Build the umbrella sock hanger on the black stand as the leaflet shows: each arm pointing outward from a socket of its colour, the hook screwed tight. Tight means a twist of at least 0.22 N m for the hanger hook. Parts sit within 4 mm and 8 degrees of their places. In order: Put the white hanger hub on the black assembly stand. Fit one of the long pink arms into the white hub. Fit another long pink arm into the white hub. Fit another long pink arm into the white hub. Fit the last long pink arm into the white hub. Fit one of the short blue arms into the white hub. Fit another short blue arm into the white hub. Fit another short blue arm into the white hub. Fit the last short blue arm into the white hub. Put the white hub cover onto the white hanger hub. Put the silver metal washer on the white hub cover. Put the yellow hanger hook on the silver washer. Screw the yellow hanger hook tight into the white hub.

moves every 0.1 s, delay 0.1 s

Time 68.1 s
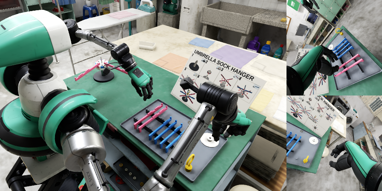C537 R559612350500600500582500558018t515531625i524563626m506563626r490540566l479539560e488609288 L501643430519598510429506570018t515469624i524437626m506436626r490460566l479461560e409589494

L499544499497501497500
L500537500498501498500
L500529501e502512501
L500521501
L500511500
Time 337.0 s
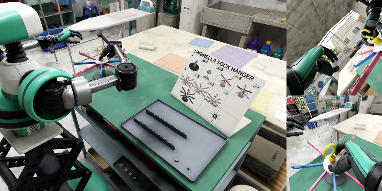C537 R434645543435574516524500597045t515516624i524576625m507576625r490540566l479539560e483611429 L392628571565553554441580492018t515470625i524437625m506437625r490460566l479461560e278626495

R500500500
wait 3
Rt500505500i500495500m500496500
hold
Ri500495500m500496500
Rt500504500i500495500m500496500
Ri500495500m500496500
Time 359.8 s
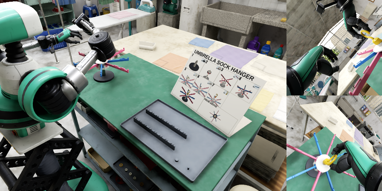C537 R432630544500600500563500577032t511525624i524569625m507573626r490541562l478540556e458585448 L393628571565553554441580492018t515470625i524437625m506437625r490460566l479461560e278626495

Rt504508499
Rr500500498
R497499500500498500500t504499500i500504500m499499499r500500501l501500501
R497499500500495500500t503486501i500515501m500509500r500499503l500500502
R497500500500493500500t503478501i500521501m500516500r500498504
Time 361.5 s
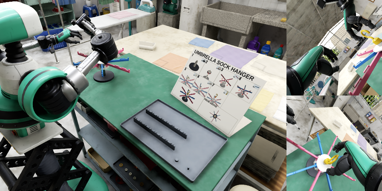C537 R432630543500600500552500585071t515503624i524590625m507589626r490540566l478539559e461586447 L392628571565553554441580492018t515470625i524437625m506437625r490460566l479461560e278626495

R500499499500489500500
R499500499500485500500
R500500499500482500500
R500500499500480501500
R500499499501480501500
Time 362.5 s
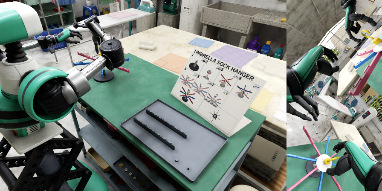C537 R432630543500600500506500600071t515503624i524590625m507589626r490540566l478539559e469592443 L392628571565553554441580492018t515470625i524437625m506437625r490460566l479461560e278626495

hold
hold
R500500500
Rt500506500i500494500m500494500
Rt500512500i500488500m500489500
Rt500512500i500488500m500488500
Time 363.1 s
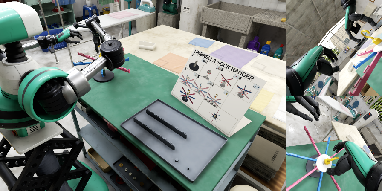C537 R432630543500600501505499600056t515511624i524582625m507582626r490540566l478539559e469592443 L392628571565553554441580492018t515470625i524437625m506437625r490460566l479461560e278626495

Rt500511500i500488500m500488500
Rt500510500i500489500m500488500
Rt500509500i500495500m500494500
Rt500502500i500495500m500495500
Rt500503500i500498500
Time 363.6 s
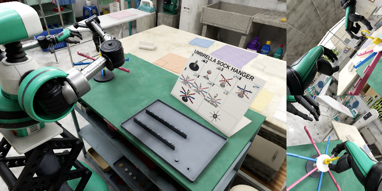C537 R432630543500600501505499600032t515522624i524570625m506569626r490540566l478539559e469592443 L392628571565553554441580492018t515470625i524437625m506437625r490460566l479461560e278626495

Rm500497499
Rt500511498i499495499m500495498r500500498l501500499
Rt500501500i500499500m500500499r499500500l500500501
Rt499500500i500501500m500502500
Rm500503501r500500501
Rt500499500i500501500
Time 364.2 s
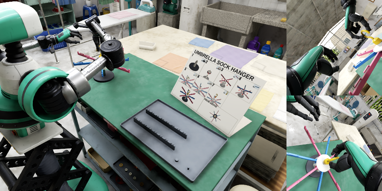C537 R432630543500600501505499600028t515526624i524568625m507568625r490540566l478539560e469592443 L392628571565553554441580492018t515470625i524437625m506437625r490460566l479461560e278626495

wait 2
R500500500500502500500
R500500500500505500500
R500500500500507500500
R500499500500509500500
R500499500500511500500
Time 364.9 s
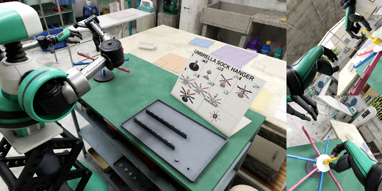C537 R432630543500600501512499599028t515526624i524568625m507568625r490540566l478539560e468591443 L392628571565553554441580492018t515470625i524437625m506437625r490460566l479461560e278626495

R500500500500511500500e494492503
R500500500500511500500
R500500500500510500500
R500500500500510500500
R501500500500509500500
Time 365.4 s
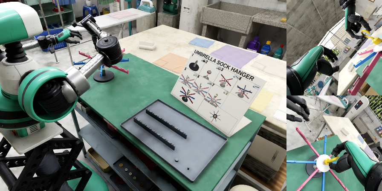C537 R432630543500600501530499595028t515525624i524568625m507569625r490540566l478539560e465588444 L392628571565553554441580492018t515470625i524437625m506437625r490460566l479461560e278626495

R500500500500508500500
R501500500499507500500t501500501
R501500500499507500500m499498500
R501500500500506500500t503501500
R500500499500505500500
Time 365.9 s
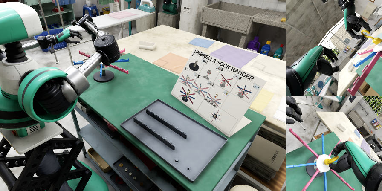C537 R432630543500600500543500591030t512524625i524568625m507570626r490540566l478539560e463587446 L392628571565553554441580492018t515470625i524437625m506437625r490460566l479461560e278626495

R501500499t504502500m498497499
Rt505502500
Rt506503500m498496499
hold
Rt507504499m499495498
hold
Rt508504499
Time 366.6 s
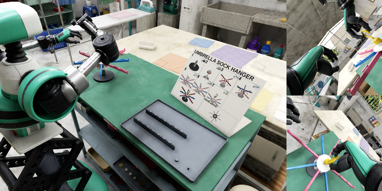C537 R432630544500600500545500589030t513524624i524568625m507570625r490540566l478539560e462587446 L392628571565553554441580492018t515470625i524437625m506437625r490460566l479461560e278626495

Rt509504500m499494499
Rt505505500i500499500m499497499l501500499
Rt503508499i500497500m499496499r500500498l501500498
Rt503511498i500496499m499494498r500500497l501500497
R501500499500503500500t503509498m499495498
R501500499500506500500t504505499i500500499m499496499r500500497l500500497
R501500500500507500500t504503499i500502500m499497499r500500497
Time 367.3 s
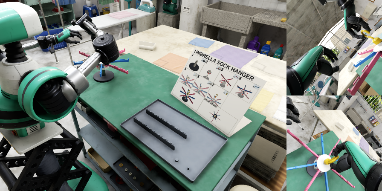C537 R431630543500600500547500588027t511526624i523564624m507571625r490540563l479540557e462587446 L392628571565553554441580492018t515470625i524437625m506437625r490460566l479461560e278626495

R501500500500507500500t504503500m499495499l500500498
R501500499500506500500t505505500i500500501r500501498l500501499
R502500499500506500500t506509499i500497500m499493498l500501498
R502500499500505500500t506510498r500501498
R502500499500505500500t506507499i500499500m498494499r500501498l500501498
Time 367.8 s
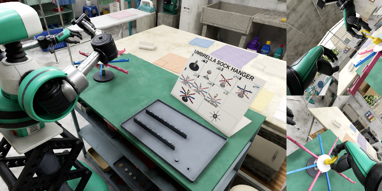C537 R431630544500600501555500584027t509526624i524564625m508572626r490541560l478541554e460587447 L392628571565553554441580492018t515470625i524437625m506437625r490460566l479461560e278626495

Rt506505500i500501501
Rt507504500m498495499l501500500
Rt507503500i500502500r500500501l501499502
Rt507503500r500500503
Rl500499503
Rt507503500m498495499r500499503
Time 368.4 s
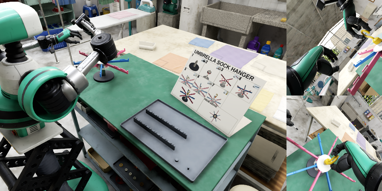C537 R431630544500600501556499583030t508525624i524566625m508572626r490541561l479540555e460586448 L392628571565553554441581492018t515470625i524437625m506437625r490460566l479461560e278626495

Rt507502500m498496499l500499502
Ri500501500r500499502l500500502
hold
Rl500500501
Rt507504500m498495499
R501500499499502500500t507505500i500499500
R501500499499504500500r499501499l500500499
R501500499500506500500l500500498
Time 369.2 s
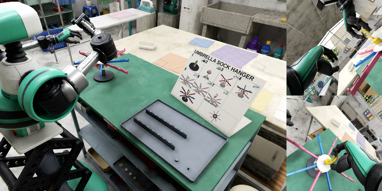C537 R431630544500600500557500582030t508524624i524566625m508572626r490540563l478539558e459586448 L392628571565553554441580492018t515470625i524437625m506437625r490460566l479461560e278626495

R501500499500507500500
R502500499500507500500t507504500
R502500499500506500500l501500500
R502500499500505500500t508503500m498495499l501500501
Ri500501500r500500501
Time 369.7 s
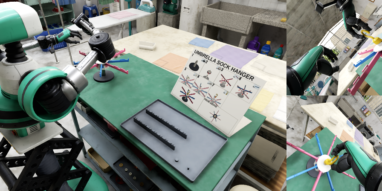C537 R431630544500600501564500577031t506524624i524566625m508572626r490541563l479539556e457586449 L392628571565553554441581492018t515470625i524437625m506437625r490460566l479461560e278626495

Rl500500501
Rr500499501l500500501
hold
hold
Rt509505500i500499500
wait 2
R501500498499497500500t509503501i500502501m498496499
R501500498499492500500t509494501i500511501m499505499r500500501e506498496
R501500498500488500500t508484501i500520501m499514499r500500502l500500502
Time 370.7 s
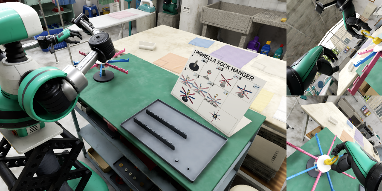C537 R432630544500600500560500580034t508523624i524569626m508574626r490540564l478539558e458586448 L392628571565553554441581492018t515470625i524437625m506437625r490460566l479461560e278626495

R501500498500485500500t507481500i500520500m499516499
R498500499500484500500t504483499i500513499m499512499
R499498500500486500500t501492499 L498499500
R499491500500491500500t500498500 L492497501
R500481499 L484494502
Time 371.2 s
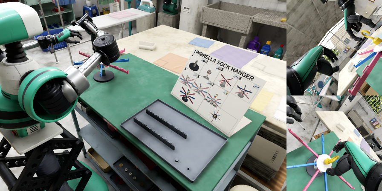C537 R432629543500600500539500592072t515503624i524589625m507590625r490540566l478539560e463587446 L391627571565553554441580492018t515470625i524437625m506437625r490460566l479461560e278626495

R499471499 L478492503
R500467496e497484496 L475491503e494506486
R505468483500501500500 L475491503e494507485
R510475468500503500500 L475490504
R514483455500503500500 L476490503
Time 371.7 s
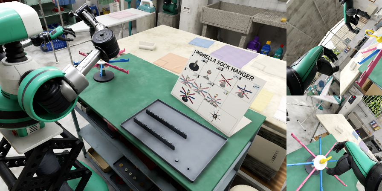C537 R433614537500600500541500591071t515504625i524589625m507590625r490540566l478539560e466580441 L379623572566553554442581492018t515470625i524437625m506437625r490460566l479461560e274628488

R516489448500504500500 L476490502
R517492445500504500500 L478491502
R516492445499504501500e528496460 L481493503
R515492445499504500500e525495457 L488496502
R515493446499504500500e522497457
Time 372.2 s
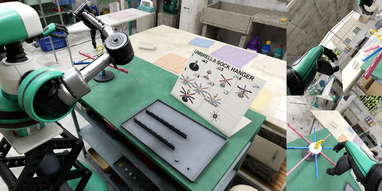C537 R442610511500600501547499588071t515504625i524589625m507590625r490540566l478539560e482578421 L369619574566553554442581492018t515470625i524437625m506437625r490460566l479461560e273629483

R515493449499504500500e519499458 L500499500
R514494454
R511496464498503500500
R507497475
R503498488
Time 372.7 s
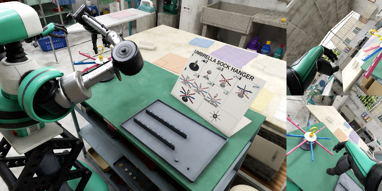C537 R448607490500600501551499586071t515504625i524589625m507590625r490540566l478539560e489578404 L369619573566553554441581492018t515470625i524437625m506437625r490460566l479461560e273629483

R501499496
hold
hold
hold
hold
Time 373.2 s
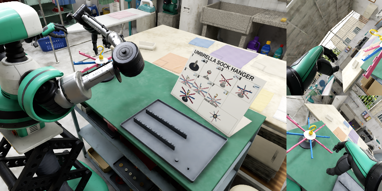C537 R448607489500600500551500586071t515504625i524589625m507590625r490540566l478539560e489578404 L369619574566553554441581492018t515470625i524437625m506437625r490460566l479461560e273629483

hold
hold
hold
hold
hold
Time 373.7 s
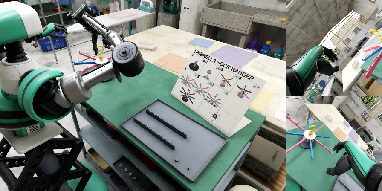C537 R448607489500600500551500586071t515504625i524589625m507590625r490540566l478539560e489578404 L369619574566553554441581492018t515470625i524437625m506437625r490460566l479461560e273629483

done
